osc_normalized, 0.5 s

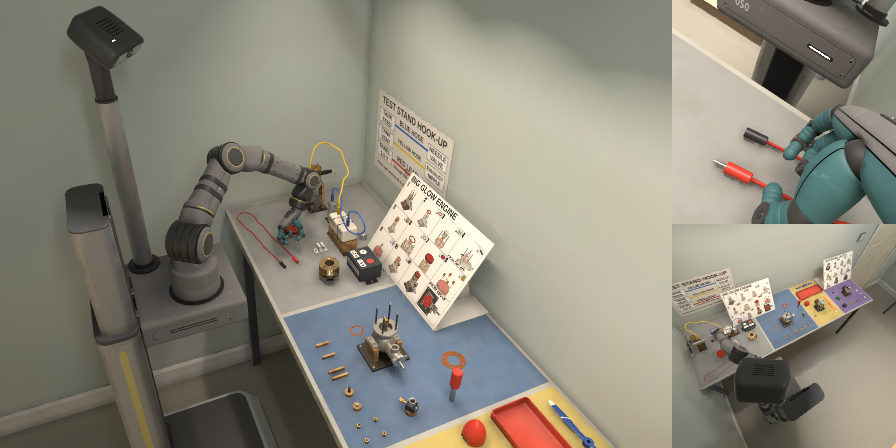R 400 148 53, 11 -33 -94, -99 -4 -10, 15, tips 14 20 90, 14 59 92, 5 36 62. Base. Camera -76 -1192 1108, 35 75 -57, 91 -41 2

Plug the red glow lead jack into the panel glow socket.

[-0.005, 0.000, -0.098, -0.190, 0.110, 0.165, 0.61, 0.000, 0.000, 0.000, 0.000, 0.000, 0.000, 0.000, 0.000, 0.000, 0.000, 0.000, 0.000]
